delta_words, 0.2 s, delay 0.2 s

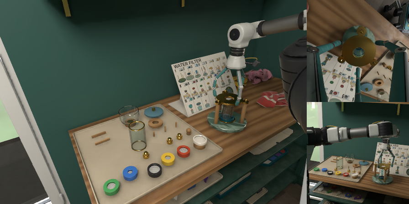R 347 427 820, 0 100 0, -84 0 -55, 126, tips 0 -69 199, 60 35 199, -61 35 199. Base. Camera 575, -3 47 88, 100 6 0

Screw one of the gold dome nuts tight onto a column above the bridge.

R left 27 up 34 near 13 ccw 12 close 40t500522500i481488500m518490500 B500500500
